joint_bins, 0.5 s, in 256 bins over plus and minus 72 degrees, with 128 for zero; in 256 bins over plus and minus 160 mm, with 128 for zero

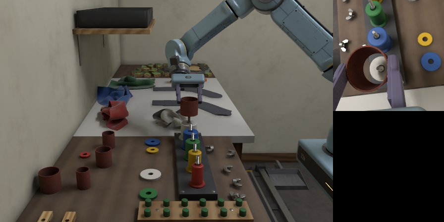R joints 33 42 15 89 11 87 26, 580 -84 150, 0 74 -67, 100 0 0, 54. Torso joints 467. Base. Camera 635 910 444, -1 -95 -32, -100 1 0

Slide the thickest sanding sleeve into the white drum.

129 133 130 130 130 121 128 159 128 128 128 128
